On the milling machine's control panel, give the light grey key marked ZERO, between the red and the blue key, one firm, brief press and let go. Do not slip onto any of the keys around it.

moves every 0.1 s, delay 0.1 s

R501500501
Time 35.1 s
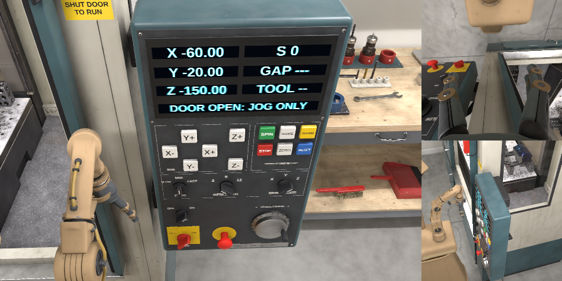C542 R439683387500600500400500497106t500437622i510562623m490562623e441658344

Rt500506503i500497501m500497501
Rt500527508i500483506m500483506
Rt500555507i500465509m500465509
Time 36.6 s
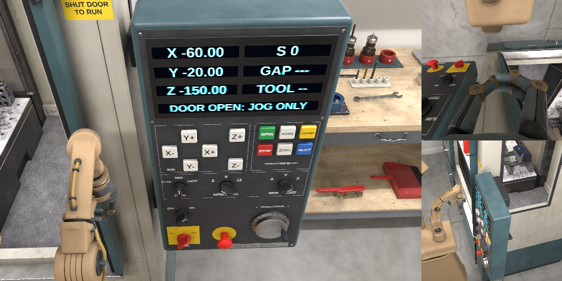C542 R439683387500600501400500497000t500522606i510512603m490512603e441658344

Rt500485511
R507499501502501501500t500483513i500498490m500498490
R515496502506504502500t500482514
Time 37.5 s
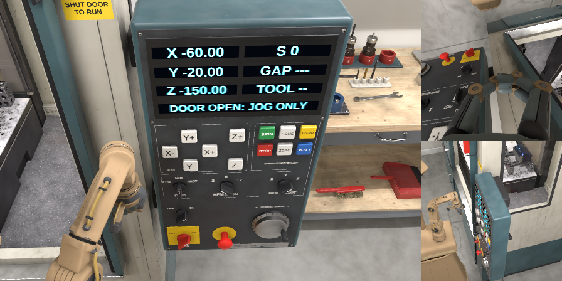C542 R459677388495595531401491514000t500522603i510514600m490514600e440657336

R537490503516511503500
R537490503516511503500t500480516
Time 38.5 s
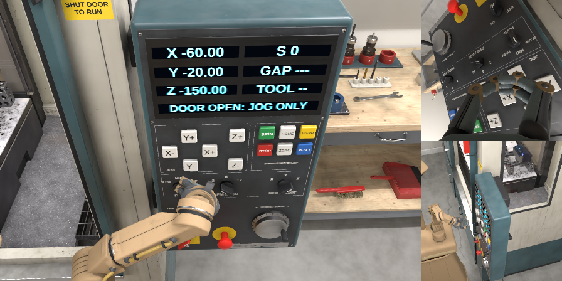C542 R497666391507562578414464536000t500522602i510515598m490515598e449658339

R536491505516510503500i500499497m500499498
R536491505517511503500t500494504i500498499m500498499
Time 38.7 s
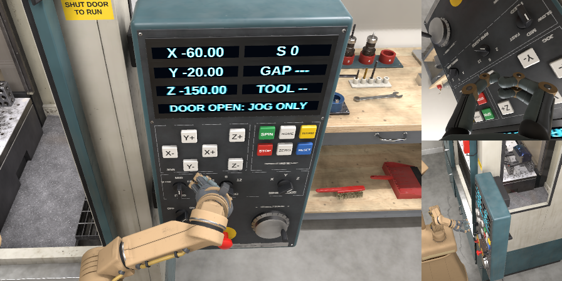C542 R505663392511552584418457538000t500503619i510515592m490515592e452659339

R536491505517511503500t500498502
R536491506516511503500t500500501i500497500m500497500
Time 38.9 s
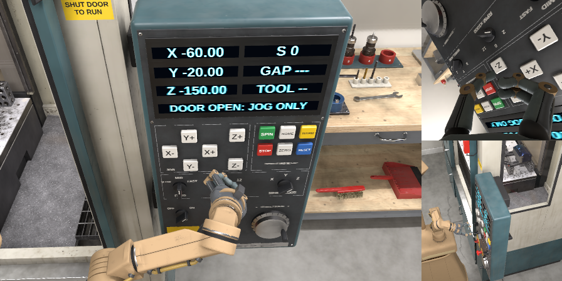C542 R515660393518539590423448538001t500498622i510514591m490514591e457660339

R536491507516511503500t500501500i500497500m500497500
R536491507517511503500
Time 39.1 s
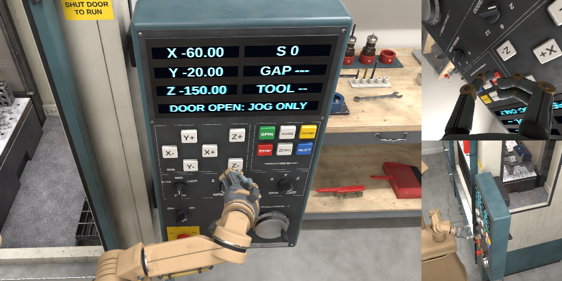C542 R523658394525529593428442537000t500498623i510513591m490513591e460661339

R534491508516510503500t500501500i500498500
R530492509514509503500t500501500m500499500
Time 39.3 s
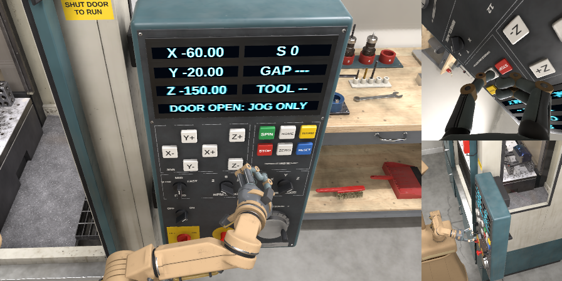C542 R531656395531518593432435535000t500498622i510511591m490511591e464662339

R524494509512508502500m500499500
R518496510509506501500t500501500
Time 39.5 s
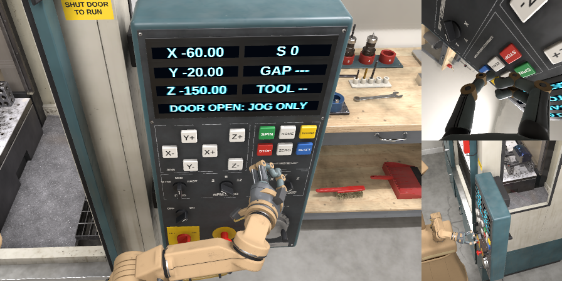C542 R537654397537509593436431532000t500499622i510510591m490511591e466663340

R510498509506504501500i500499500m500499500
R504499506
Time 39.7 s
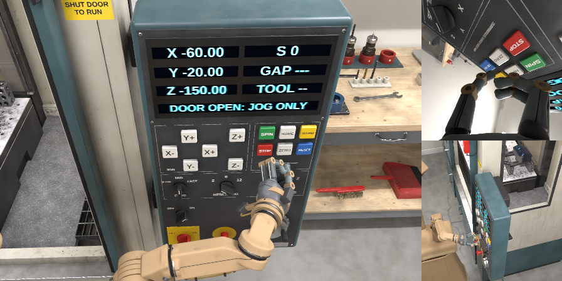C542 R541653398540504592437428531000t500499622i510510591m490510591e467664341

R501500504501501500500
hold
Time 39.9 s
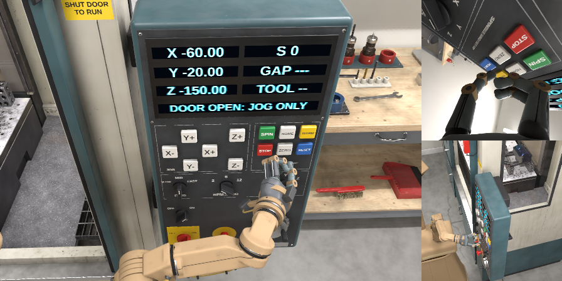C542 R541653399541503591438428530000t500500622i510510591m490510591e467664341

hold
hold
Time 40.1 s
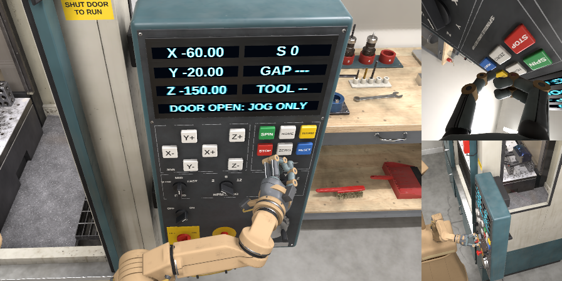C542 R542653399541503591438428530000t500500622i510509591m490510591e467664341

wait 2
R500500503
hold
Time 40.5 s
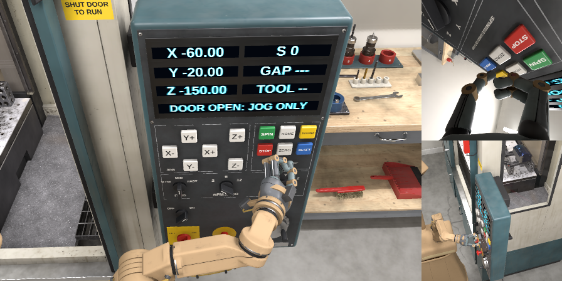C542 R541653399541503591438428530000t500500622i510509591m490510591e467664341

hold
R500501503
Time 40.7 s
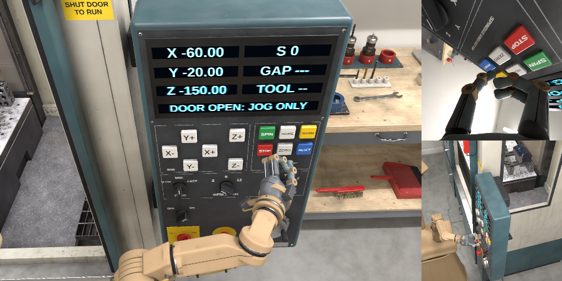C542 R541653400541503591438428530000t500500622i510509591m490510591e467664341

R499501511
R497501518
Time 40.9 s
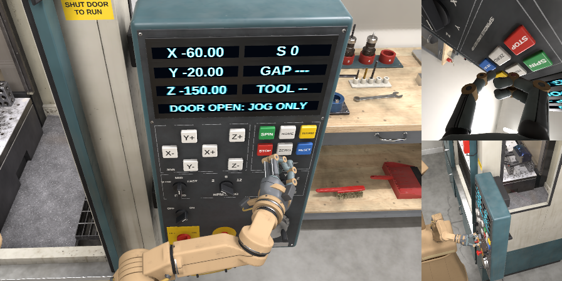C542 R541653401541503591438428530000t500500622i510509591m490510591e467664342

R497501520
R499501517
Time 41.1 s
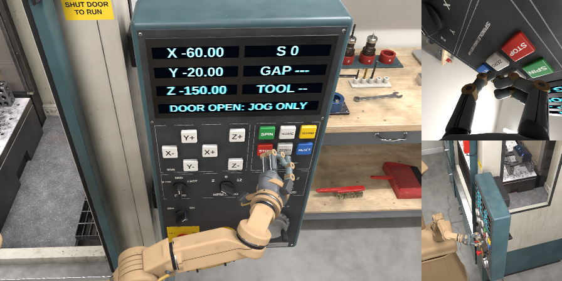C542 R541653405541503591438427530000t500500622i510509591m490510591e466664342

R500501514
R500500511
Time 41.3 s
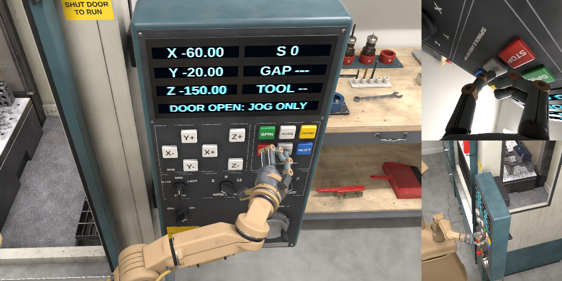C542 R541653408541503591438428530000t500500622i510509591m490510591e467664344

R500500509
R500500510
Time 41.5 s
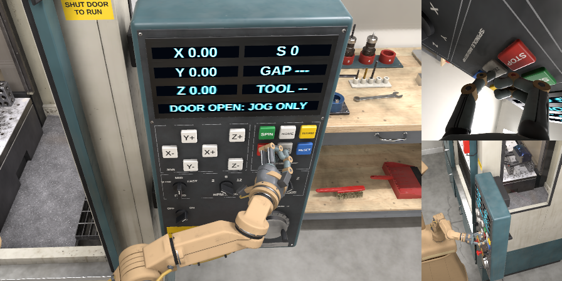C542 R541653409542503591438428531000t500499622i510509591m490510591e467664345

Rt500501500
hold
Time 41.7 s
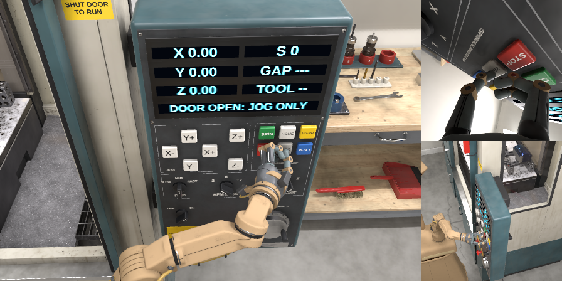C542 R541653409542503591438428531000t500499622i510509591m490510591e467664345

R500501509t500502500
hold
R500501508
R500500503
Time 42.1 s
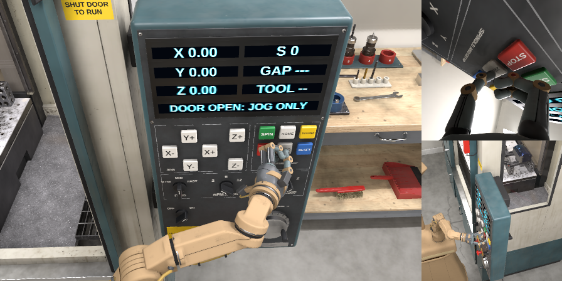C542 R541653409542503591438428531000t500499622i510509591m490510591e467664345

R500500495t500502501
R500500481
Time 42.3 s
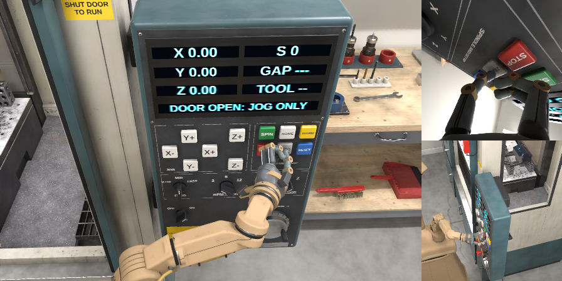C542 R541653409542503591438428531000t500500622i510509591m490510591e467664345

R500500467
R497499458t500500499
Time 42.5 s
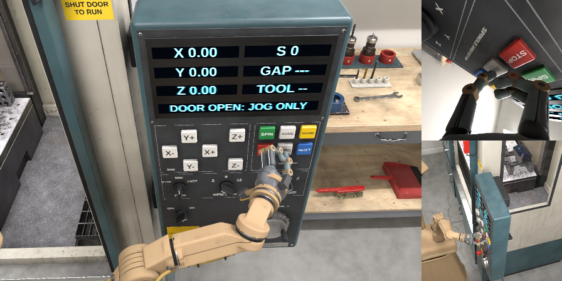C542 R541653406541503591438428530000t500501623i510509591m490510591e466664343

R494499457
R491500465t500499500
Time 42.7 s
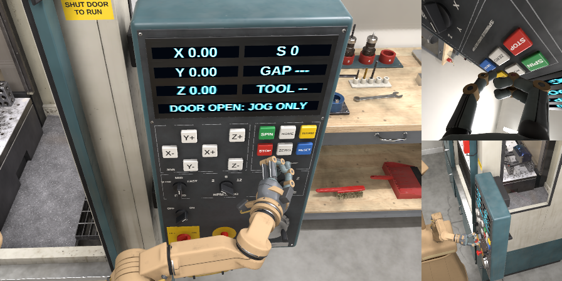C542 R540653393541503591438428530000t500501622i510509591m490510591e463662338

R490500475
R493500487
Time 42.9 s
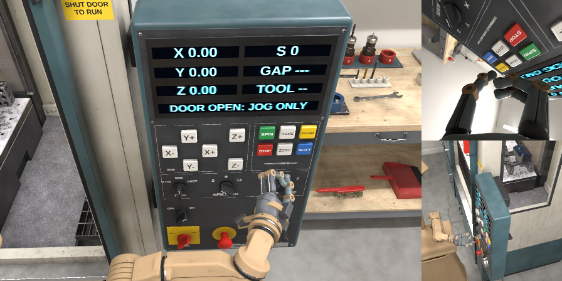C542 R538653387541503591438428530000t500501622i510509591m490510591e462661337

R498500497
hold
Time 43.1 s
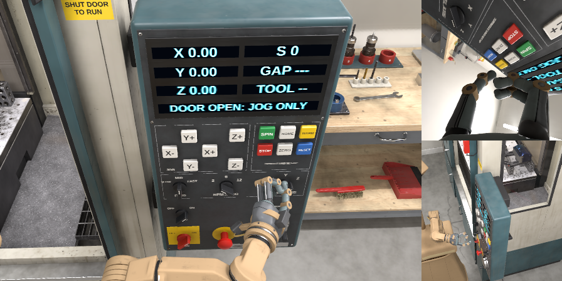C542 R536653384542503591438428530000t500500623i510509591m490510591e460661336

hold
Rt500499500i500500501
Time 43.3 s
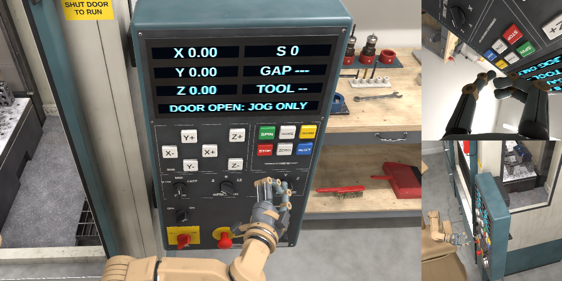C542 R536653384541503591438428530000t500500623i510509591m490510591e461661336

R500500501t500491503i500503510m500503510
Rt500470506i500517526m500517526
Rt500450503i500539531m500539531
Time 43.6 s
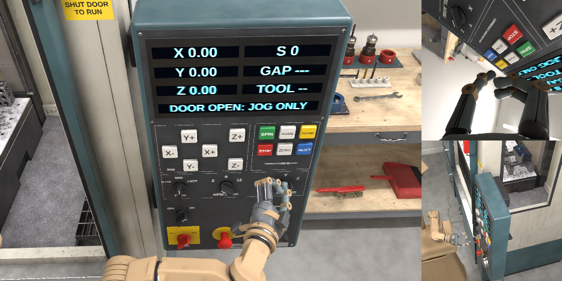C542 R536653384541503591438428530001t500495624i510511597m490511597e461661336

Rt500447497i500547521m500547521
Rt500462494i500534508m500534508
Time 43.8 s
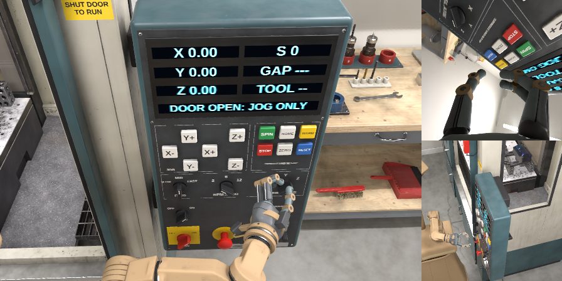C542 R536653384541503591438428530037t500474629i510525616m490525616e461661336

Rt500481494
Ri500508499m500507499
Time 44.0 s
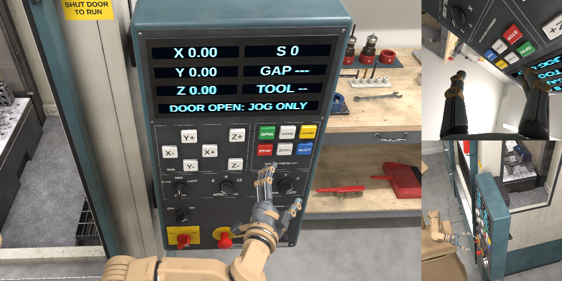C542 R536653384541503591438428530103t500440624i510557624m490558624e461661336

Rm500504499
hold
